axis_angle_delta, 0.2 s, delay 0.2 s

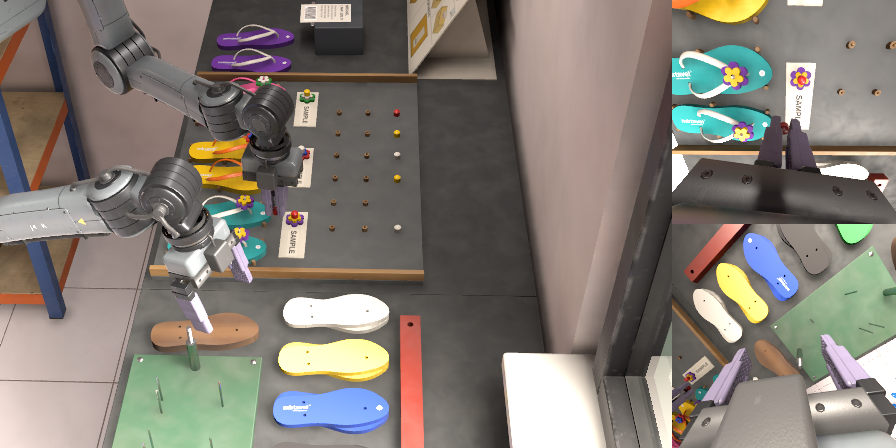R 544 -89 1005, 23 8 -97, 1 -100 -8, 94. L 435 216 895, 1 0 -100, 95 31 1, 11. Base. Camera 1195 -847 2080, -37 62 -69, 87 50 -1

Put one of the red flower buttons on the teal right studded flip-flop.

right position: 0.0 0.0 0.0; rotation: 0.08 -1.00 -0.03 0.1
left position: -3.7 -4.6 -0.4; rotation: -0.53 0.85 -0.05 0.2; gripper: 0.0
base: 0.0 0.0 0.0
